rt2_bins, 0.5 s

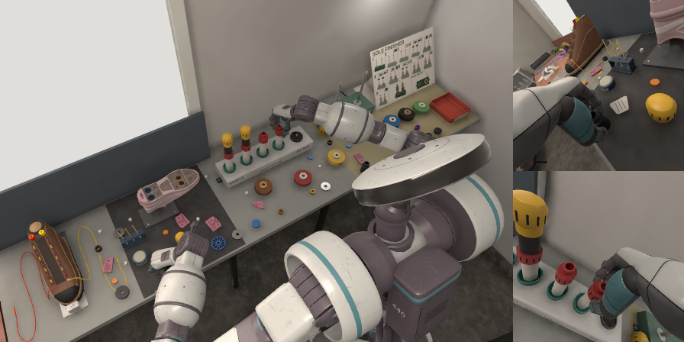R 787 -184 166, 2 1 -100, 100 0 2, 36, tips 21 29 153, 34 86 155, 9 85 154. L 504 481 38, 0 0 -100, -44 -90 0, 30, tips 21 -33 153, 33 -83 154, 9 -82 155. Base. Camera -110 476 1403, 50 -30 -81, -51 -86 1

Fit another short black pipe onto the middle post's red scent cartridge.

0 126 125 167 128 128 130 146 128 121 128 128 135 128 128 136 128 128 128 128 128 128 128 232 129 119 126 127 132 127 128 133 127 128 128 128
